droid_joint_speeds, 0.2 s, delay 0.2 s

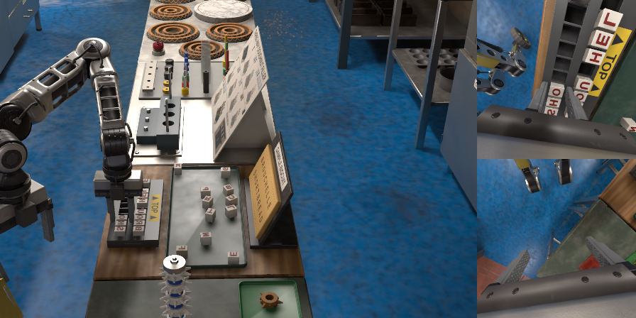R joints 112 14 -87 89 -68 98 -103, 404 -2 230, 0 0 -100, 0 100 0, 110. L joints 29 106 -45 137 89 -70 -12, 257 366 37, 1 0 -100, 76 65 1, 35. Torso joints 325. Base. Camera 1329 -547 1020, -53 68 -51, 78 62 2

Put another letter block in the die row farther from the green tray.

[0.00, 0.01, 0.00, 0.01, 0.00, 0.00, 0.00, 0.00, 0.12, 0.12, 0.15, 0.03, 0.26, -0.14, -0.08, 0.68, 0.000, 0.000, 0.000, 0.00]
